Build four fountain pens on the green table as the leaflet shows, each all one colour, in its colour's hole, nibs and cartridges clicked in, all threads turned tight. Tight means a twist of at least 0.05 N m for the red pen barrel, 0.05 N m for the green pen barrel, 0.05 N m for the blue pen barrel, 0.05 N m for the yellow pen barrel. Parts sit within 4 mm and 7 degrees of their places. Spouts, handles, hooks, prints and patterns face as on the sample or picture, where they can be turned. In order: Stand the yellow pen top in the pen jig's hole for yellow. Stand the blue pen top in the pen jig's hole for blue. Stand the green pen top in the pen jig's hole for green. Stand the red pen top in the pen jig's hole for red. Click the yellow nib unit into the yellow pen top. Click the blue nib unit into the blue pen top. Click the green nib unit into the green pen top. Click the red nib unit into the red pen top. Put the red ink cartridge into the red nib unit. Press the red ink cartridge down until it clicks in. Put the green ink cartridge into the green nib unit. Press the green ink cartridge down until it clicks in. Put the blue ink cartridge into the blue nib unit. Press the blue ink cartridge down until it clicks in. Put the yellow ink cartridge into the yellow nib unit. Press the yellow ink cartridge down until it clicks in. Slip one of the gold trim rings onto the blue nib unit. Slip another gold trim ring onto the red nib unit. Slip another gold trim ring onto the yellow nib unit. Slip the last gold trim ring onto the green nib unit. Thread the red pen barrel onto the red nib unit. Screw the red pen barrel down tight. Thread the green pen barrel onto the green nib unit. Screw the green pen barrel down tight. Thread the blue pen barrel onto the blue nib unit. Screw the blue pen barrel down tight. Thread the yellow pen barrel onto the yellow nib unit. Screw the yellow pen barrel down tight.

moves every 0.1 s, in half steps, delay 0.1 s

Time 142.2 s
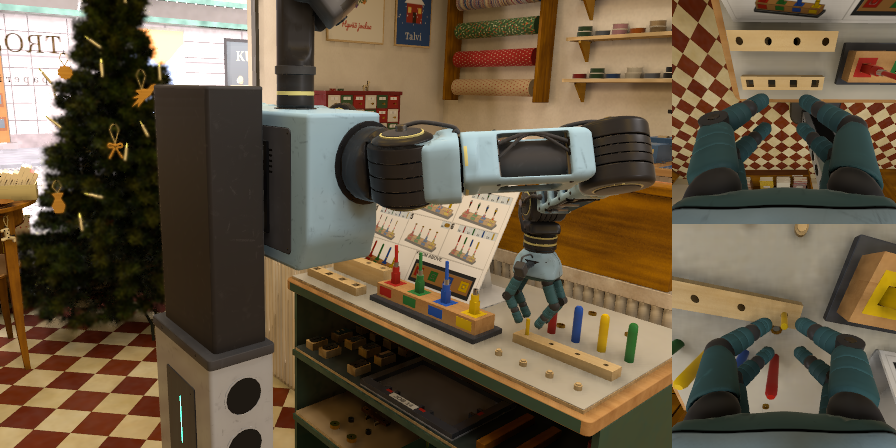C514 R597613514500600500424500565023t519480631i519519631m481519631r481481631e592527443 L505578595500600499561499421030t518523631i519477631m481477631r481523631e429525604

hold
R500504498
hold
hold
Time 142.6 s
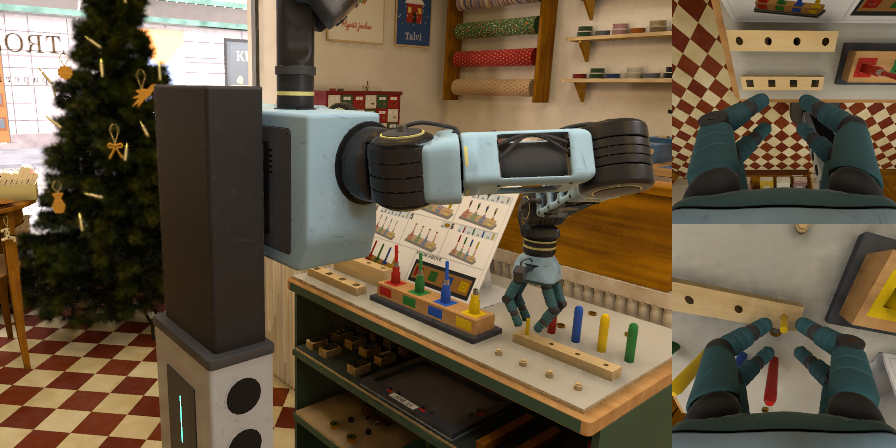C514 R597614514500600500424500565023t519480631i519519631m481519631r481481631e592528443 L505578595500600499561499421030t518523631i519477631m481477631r481523631e429525604

hold
R498498498t500505500i500495500m500495500r500505500
R498496498
R498498498i500495500m500495500r500505500
Rt500505500i500495500m500495500r500505500
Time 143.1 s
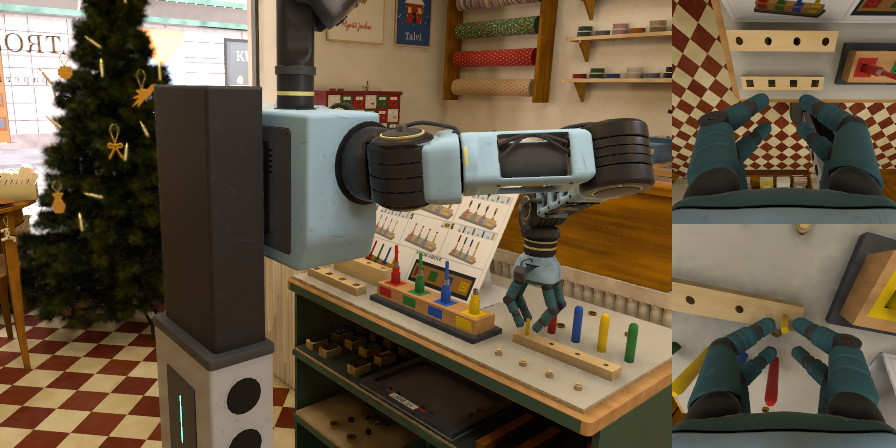C514 R597613514500600500424500565014t519485631i519515631m481515631r481485631e592528443 L505578595500600499561499421030t518523631i519477631m481477631r481523631e429525604

Rt500505500i500495500m500495500r500505500
Rt500505500i500495500m500495500r500505500
Rt500505500i500495500m500495500r500505500
Rt500503500i500497500m500495500r500505500
